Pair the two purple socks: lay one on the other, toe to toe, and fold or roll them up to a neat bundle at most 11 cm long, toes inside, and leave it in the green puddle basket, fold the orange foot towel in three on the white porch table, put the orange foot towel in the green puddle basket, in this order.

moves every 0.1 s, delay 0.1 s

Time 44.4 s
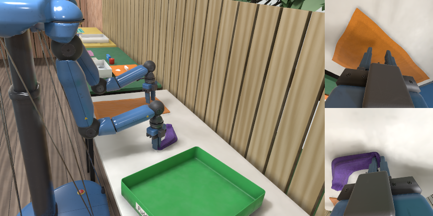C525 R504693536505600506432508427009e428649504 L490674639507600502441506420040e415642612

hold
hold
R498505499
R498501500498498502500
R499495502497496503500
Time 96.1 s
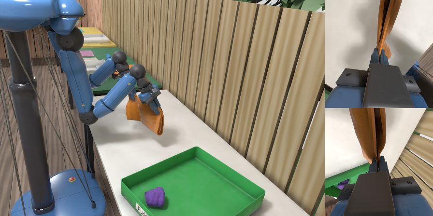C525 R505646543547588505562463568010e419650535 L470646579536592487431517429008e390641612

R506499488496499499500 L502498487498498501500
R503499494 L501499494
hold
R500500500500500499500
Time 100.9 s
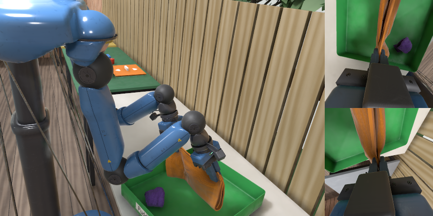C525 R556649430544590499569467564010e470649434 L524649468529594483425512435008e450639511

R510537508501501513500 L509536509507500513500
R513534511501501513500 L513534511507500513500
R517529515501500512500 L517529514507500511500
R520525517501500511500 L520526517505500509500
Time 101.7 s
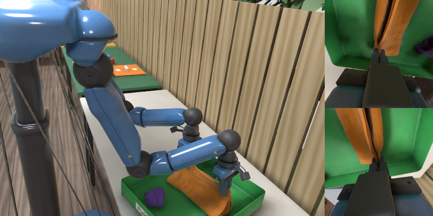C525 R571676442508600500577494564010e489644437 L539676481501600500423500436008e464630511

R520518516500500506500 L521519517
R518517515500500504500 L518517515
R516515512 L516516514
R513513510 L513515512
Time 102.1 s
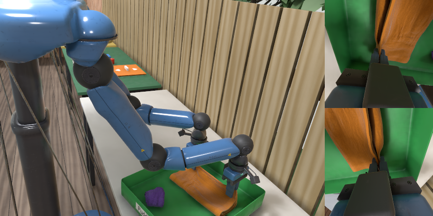C525 R579685450499600500577500564010e500638440 L547684488500600500423500436008e471625513

R509510508 L509510508
R506506505 L506506505
L503503503
hold
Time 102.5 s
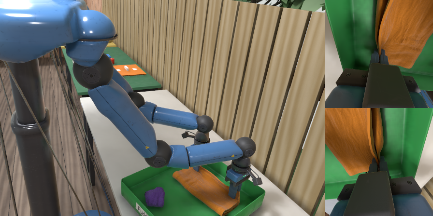C525 R583688453500600500577500564010e504635442 L551688491500600500423500436008e475621514

hold
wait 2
R500501500500500500540 L500501500500500500540
R501500500500500500540 L500501501500500500540
R501500501499500500540 L501500502500500500540
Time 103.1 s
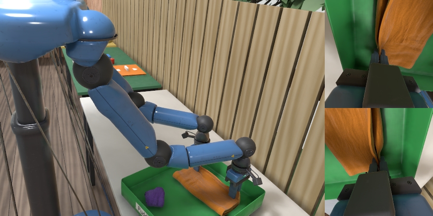C525 R583688453500600501577500564010e504635442 L551688491500600500423500436008e475621514

R503499502499500500540 L503499502500500500540
R504499503500500500533 L504499503500500500540
R504498503 L504498503500500500538
R504497503 L504497503
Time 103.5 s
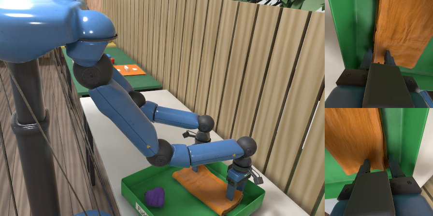C525 R584688453500600500577500564056e505634442 L552688492500600500423500436037e476620515

R504492504 L504492503
R504485504 L504486503
R503474501500500499500 L501474503500500499500
R501465496500500496500 L496464502499500497500
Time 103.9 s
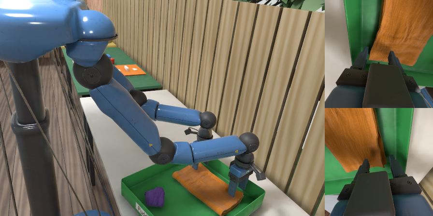C525 R586683455500600500577500564060e507632443 L554683494500600500423500436060e477619515

R495461488500500493500 L487461499498500495500
R490461480500500490500 L478462496498500493500
R487463475501500488500 L472464493498500492500
R487466473501500488500 L470466492497500492500
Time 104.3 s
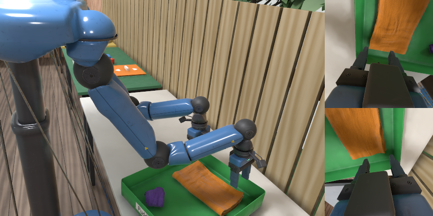C525 R584666449513599501576490564060e503636441 L548666493509600497423505436060e470627517

R490475478500500491500 L477474494498500494500
R493485486500500494500 L485484497499500496500
R497493494 L493493499
hold
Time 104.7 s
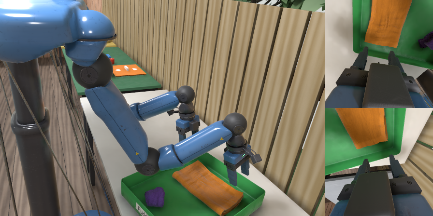C525 R580656440526597502574479563060e496640437 L539656491518598494424511436060e460634517

L500500500
hold
hold
hold
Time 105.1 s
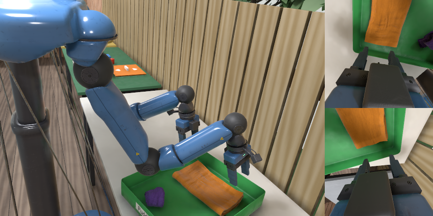C525 R580656441525597502574479563060e496640437 L539656491518598494424510436060e460634517

hold
hold
hold
hold
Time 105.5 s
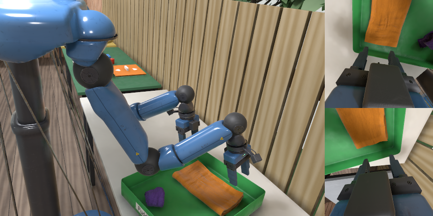C525 R580656441525597501575479563060e496640437 L539656491518598494424510436060e460634517

hold
hold
hold
hold
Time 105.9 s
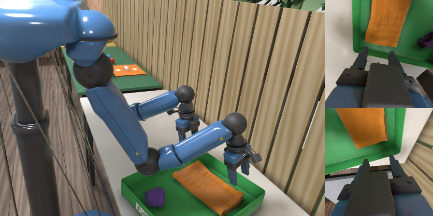C525 R580656441525597502575479563060e496640437 L539656491518598494424510436060e460634517

done
